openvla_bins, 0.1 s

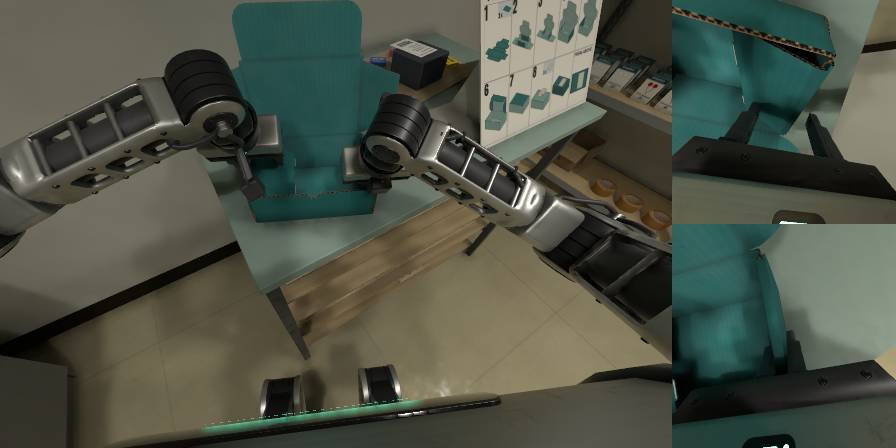R 60 -85 508, -5 12 99, 99 -9 6, 9. L -140 -116 468, -5 7 100, -99 9 -6, 65. Base. Head -6 54. Camera 388, 0 -59 -81

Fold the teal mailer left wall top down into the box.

128 128 128 128 128 128 1 127 131 132 128 128 128 124 128 128 128 128 128
